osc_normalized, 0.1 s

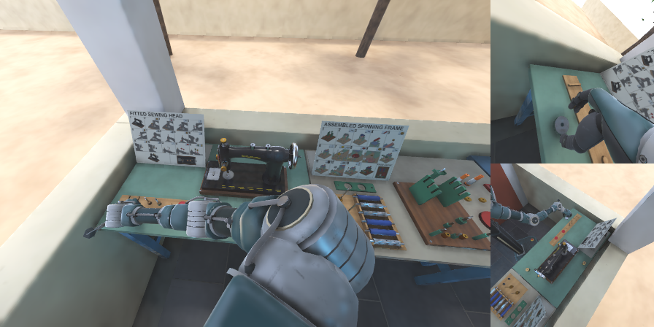R 678 -50 50, 0 -1 -100, 96 -29 0, 52, tips 15 14 124, 24 80 125, 7 80 125, -10 40 66, -21 39 60. Base. Head -57 50. Camera 97 -66 796, 35 -53 -77, -84 -55 0

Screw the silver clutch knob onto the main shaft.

[0.000, 0.000, 0.000, 0.000, 0.000, 0.000, -0.09, 0.000, 0.000, 0.000, 0.000, 0.000, 0.000, 0.000, 0.000, 0.000, 0.000, 0.000, 0.000, 0.000, 0.000, 0.000, 0.000, 0.000, 0.000, 0.000, 0.000]
